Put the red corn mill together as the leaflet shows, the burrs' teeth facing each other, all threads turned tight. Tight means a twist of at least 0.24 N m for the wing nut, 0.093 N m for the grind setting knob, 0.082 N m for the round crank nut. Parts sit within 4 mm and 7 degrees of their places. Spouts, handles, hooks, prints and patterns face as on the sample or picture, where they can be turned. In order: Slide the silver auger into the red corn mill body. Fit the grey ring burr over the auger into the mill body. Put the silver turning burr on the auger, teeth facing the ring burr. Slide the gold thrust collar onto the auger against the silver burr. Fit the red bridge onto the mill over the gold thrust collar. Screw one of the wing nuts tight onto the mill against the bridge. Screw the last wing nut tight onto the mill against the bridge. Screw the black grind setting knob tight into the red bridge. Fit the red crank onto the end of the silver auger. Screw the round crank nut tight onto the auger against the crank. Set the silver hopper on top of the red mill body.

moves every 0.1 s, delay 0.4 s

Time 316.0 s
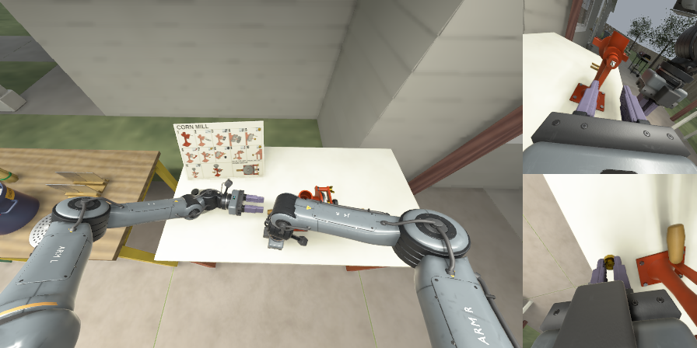C558 R512688286496600501515500599016e580591268 L501667316599508492495467406040e391606280

R489485503504503510500 L486494497484502504500
R485480505505504513500 L486494497484503504500
R482478506506505515500 L487494498483503505500
R480476506507506516500 L486494498483503505500
R480476506507506517500 L486494497483503504500
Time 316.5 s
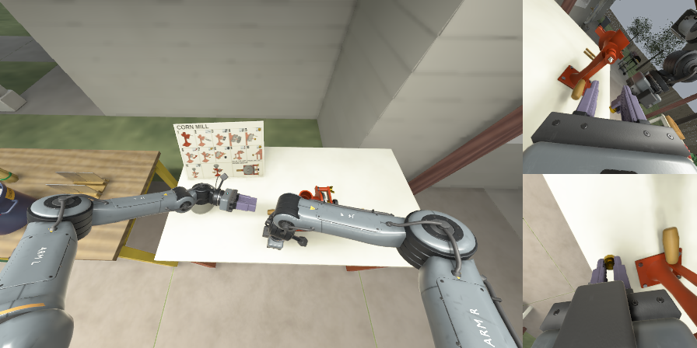C558 R510685287490599504517498599016e582591267 L493664315598514484496438422040e386600279

R480477506507505517500 L486494497483503505500
R480478506506505517500 L486494497483503505500
R480478507506506518500 L486493498484503504500
R481479506506506518500e516510484 L486494498484502504500
R481481506506505517500e514513484 L486493498483502505500
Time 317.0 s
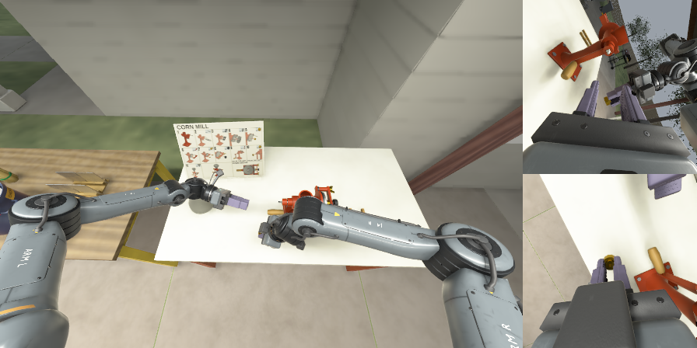C558 R500672290463591518528493596016e595592261 L486661313596515474498416446040e382597278

R481481506505505517500e510517484 L486493497483503505500
R480482505505505518500e508519484 L486493497483503505500
R482483506505505518500 L487494497483503504500
R482484506505504518500 L486494498483503504500
R482484505505504518500 L486493498483503505500
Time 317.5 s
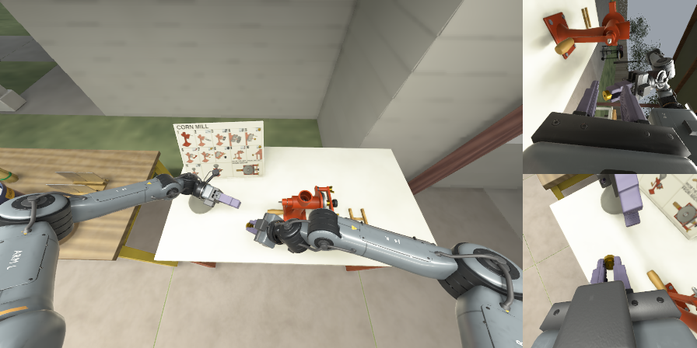C558 R489661293439572532540494591016e603599253 L478657312593513466505403475040e380594277

R482485506505504517500 L486492498484503505500
R483486506505504517500 L486493498484503504500
R483487505505504518500 L486493498483503504500
R483488504505504518500 L486493497483503505500
R485490505505503517500e486522491 L486493498483502505500
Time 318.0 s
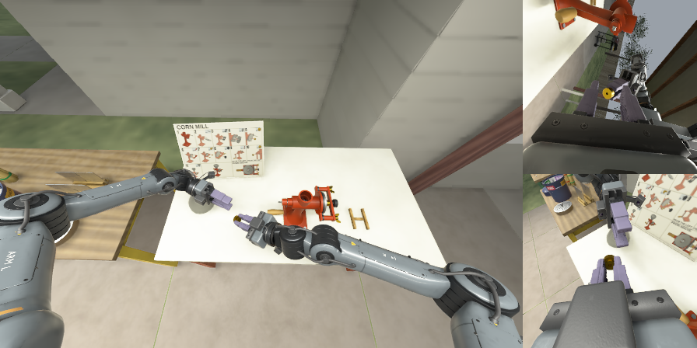C558 R479652296422546543549501587016e606610244 L470653310590509457513401507040e379593277

R486491505505503515500e485518493 L486493498483502505500
R490494503504502511500e487515495 L486492498483503504500
R493496501502501508500 L486492498483503504500
R497498501501501505500 L488493498485503504500
L489494499487503504500
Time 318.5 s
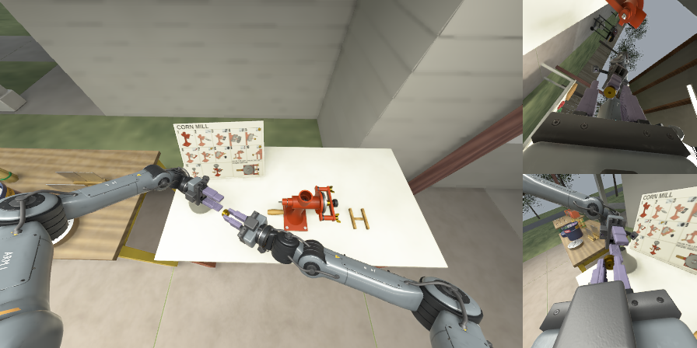C558 R470645299415515551553510584016e600623238 L462649309587501452522410537040e378592276

L491495500489502503500
L494497499493501502500
L497499499496501501500
hold
hold
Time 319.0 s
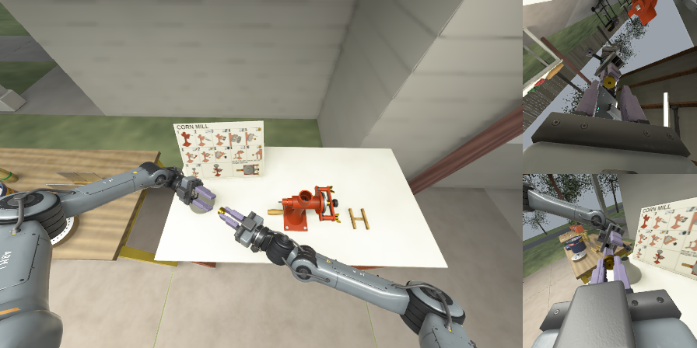C558 R467644300415504553553513584016e596628236 L455646308585494448531426560040e378591277

L500500500
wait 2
L502499499500500500511
L505499497
L509499494
L512499491
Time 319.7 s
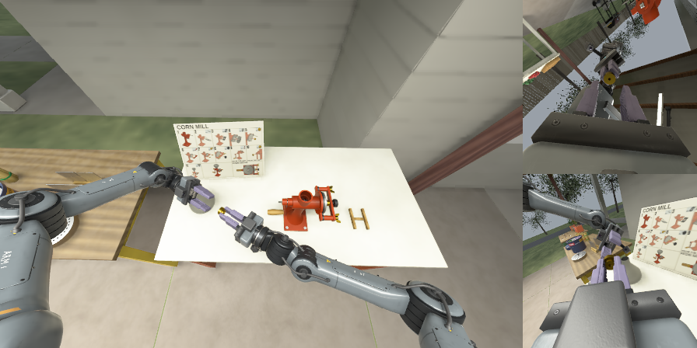C558 R467644300415505553553513584016e596628236 L454645308585492447532429563040e378591277

L515499490
L517498489
L515498490
L512499492500499500500
L509499495
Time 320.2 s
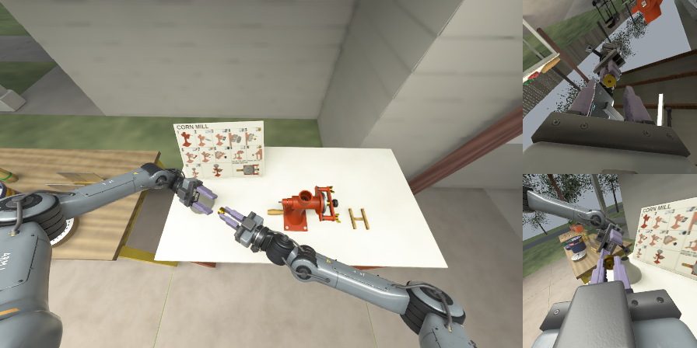C558 R467644300415505553553513584016e596628236 L458645305585492447532429563051e377592276

L506499496
L504499498
L502500499
hold
hold
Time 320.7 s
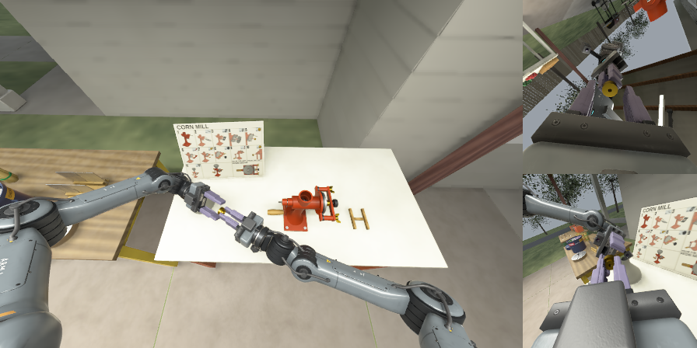C558 R467644300415505553553513584016e596628236 L465644301585492448532429563051e376595273

L500500500500500500460
L500500500500500500460
L500500500500500500460
hold
L500500500500500500460
L500500500500500500465
hold
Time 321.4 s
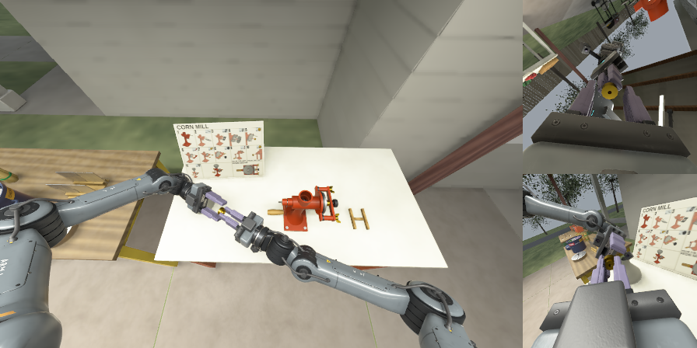C558 R467644300415505553553513584016e596628236 L467644300585492448532429563051e376595273

hold
hold
hold
R499500500500500500524
hold
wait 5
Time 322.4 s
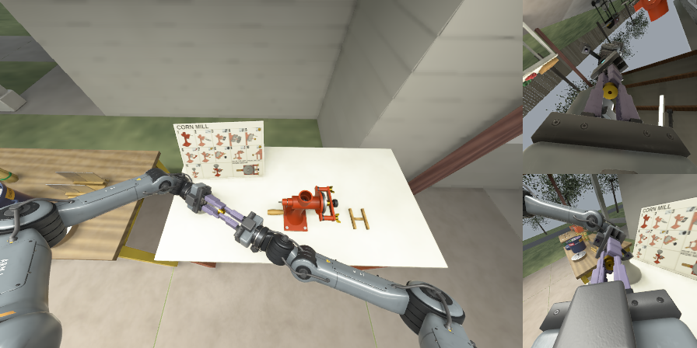C558 R467644300415505553553513584016e596628236 L466644300585492448532429563026e376595273

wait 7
R502500499
R504499497
R510499494
R517500490
R524501486500501500500 L502501500499500500500
R528503483500503499500 L505502502498498501500
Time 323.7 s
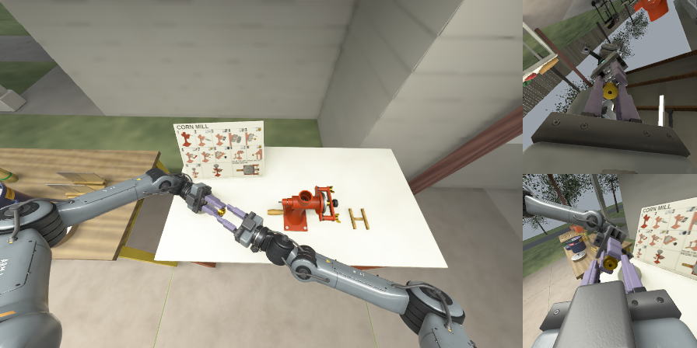C558 R467644299415505553553513584040e596628236 L466644300585492448532429563026e376595273

R528505484500507499500e519497477 L511504504497496502500
R526509487500511499500 L516507506495494503500
R524513491500513498500 L521510509492492504500
R522516494500515498500 L526512511491490504500
R521516497501517498500 L529512512490489504500
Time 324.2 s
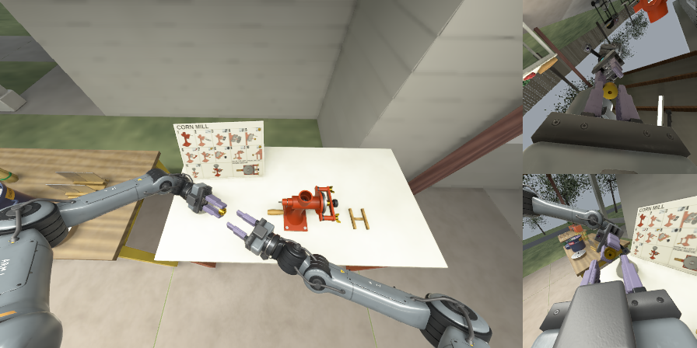C558 R478644293417505555555513582040e605626228 L468644300586492449532431565026e376596273

R521518499501517498500 L529513512490488505500
R522519501500517498500 L529514513490488505500e506520492
R523518503500517497500 L530514513490488505500
R524518506500518497500e484515487 L530513513490488505500
R525519509501518498500 L529513513490488505500
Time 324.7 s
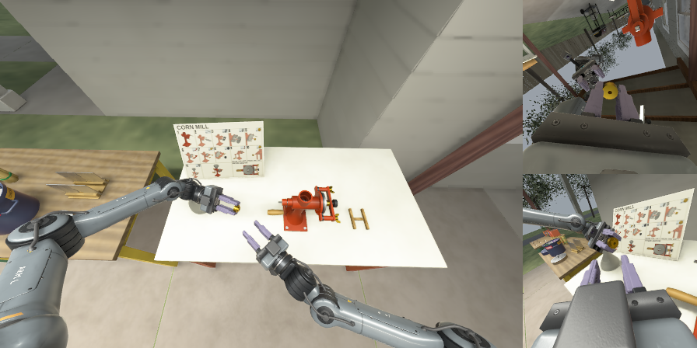C558 R491651289433507574575510566040e608631215 L480650306593491464525443578026e378608269

R525521512501517498500 L529513512491489505500
R526521515500517498500 L529512510492491505500
R527521518500517498500 L527509508494493503500
R527521521500516497500 L523506505496495502500
R525520522500514497500 L517503503498497501500
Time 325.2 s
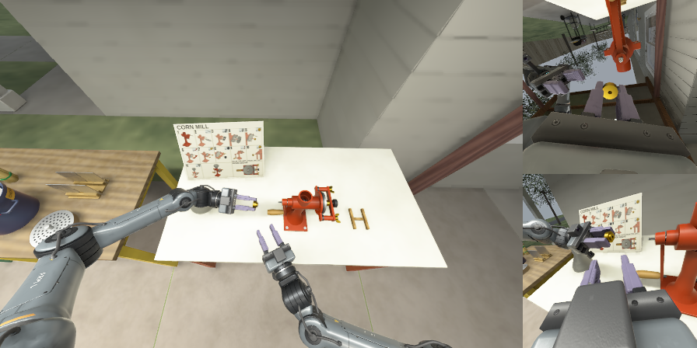C558 R504662291461509592592506539040e600640206 L496657313599496487511461591026e383619265

R522517521500512498500 L511501501499499501500
R518513517500510499500e486505507 L507500500
R511509512500507499500
R506505507
hold
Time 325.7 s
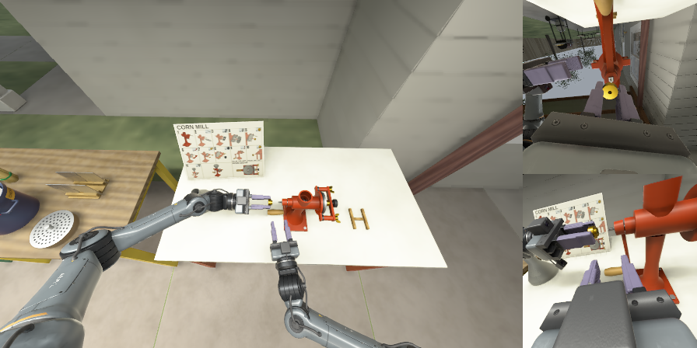C558 R518673301490510599599501510040e590646203 L509662316600500499501471596026e391625265

hold
hold
hold
hold
hold
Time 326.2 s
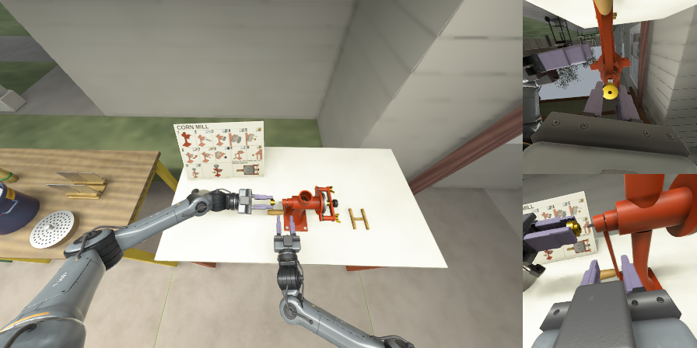C558 R524678307501510600600500500040e585648206 L511662316600501499502471596026e392626265

R500500503499500500500
R500501506498501500500
R501501511496501501500
R501502514495500501500
R501502516495500500500
R501502515496500500500
R500502512497500500500
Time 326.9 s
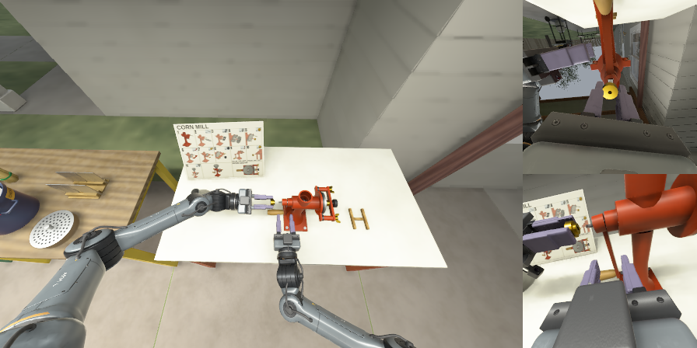C558 R524678309501512599600500499040e585648206 L511662316600501499502471596026e392626265

R500502509
R500501505
R500501503
hold
hold
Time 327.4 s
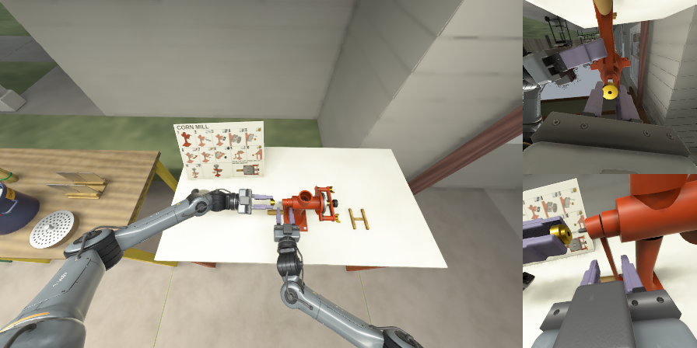C558 R524679316501519598600500499040e585647210 L511662316600501499502471596026e392626265

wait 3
R501499500
hold
R501500500
hold
hold
R500500500500500500460 L502500500
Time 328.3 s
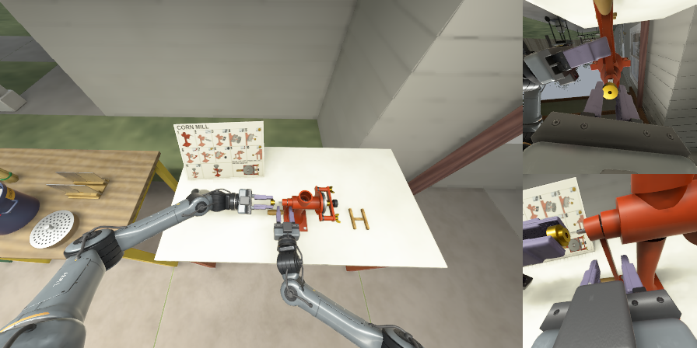C558 R524679317501520598600500499040e584647211 L511662316600501499502471596026e392625265

L505500500
L508499501500499499500
L510499501
L509500500
L508500500
L507500500
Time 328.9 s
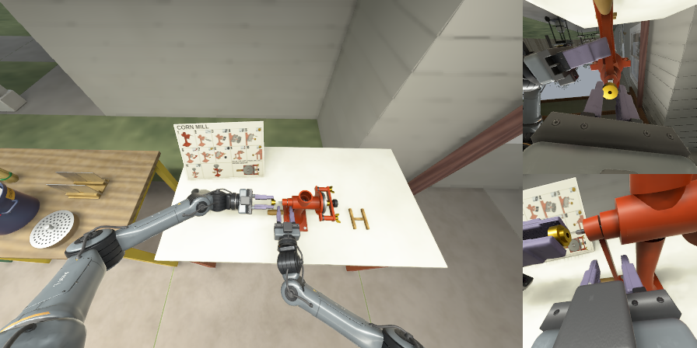C558 R524679317501520598600500499040e584647211 L512662316600501499502471596026e392626266

L507499500
L505500500
L503500500
hold
hold
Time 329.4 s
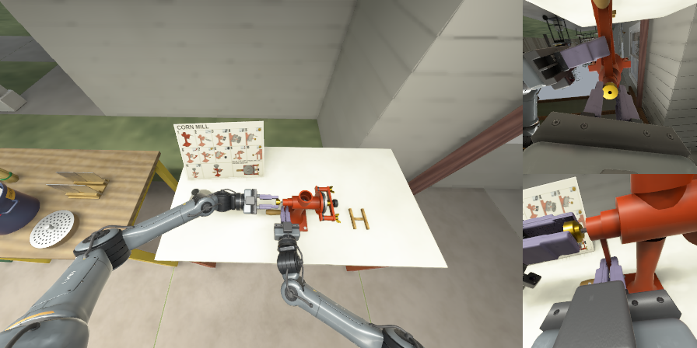C558 R524679317501520598600500499007e584647211 L517662317600500499501471596026e396627266

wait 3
R502499500
hold
hold
L503499500512500500500
L503500500526500499500
L503500500538500499500
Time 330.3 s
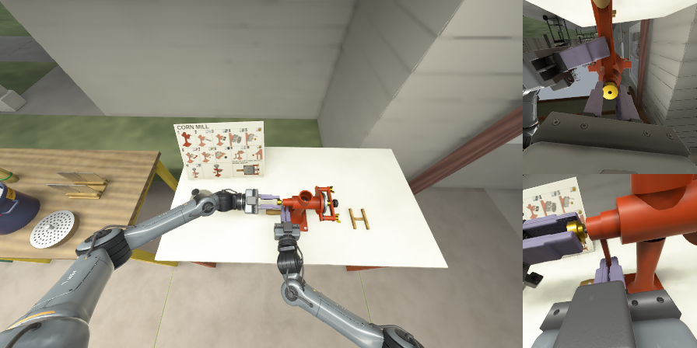C558 R524679317501520598600500499007e585647211 L517662317600500499501471596026e396628267

L503500500545500499500
L503500500549500499500
L503500500550499499500
L503500500550499499500
L502500500550499499500
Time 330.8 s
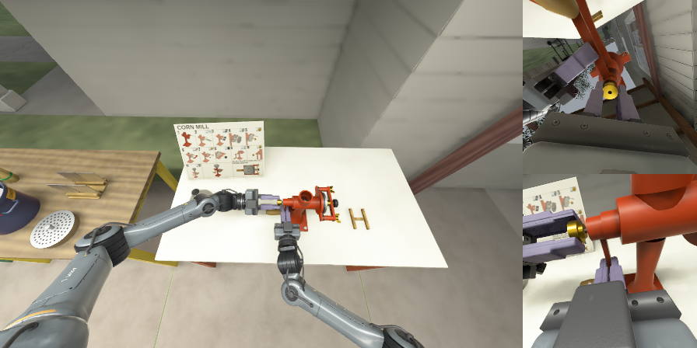C558 R524679317501520598600500499007e585647211 L517662317600500499501434575026e396626268

L502500500549499499500
L502500500549499499500
L502500500550500499500e502489511
L502500500550500499500
L502500500550499499500
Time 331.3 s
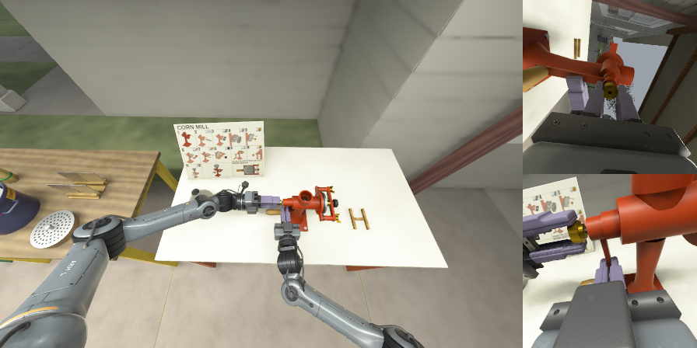C558 R524679317501520598600500499007e585647211 L517662317600500499500400492026e395621272

L502500500550499500500
L502500500550500500500
L501500500549500500500
L501500500549499500500
L501500501550499499500
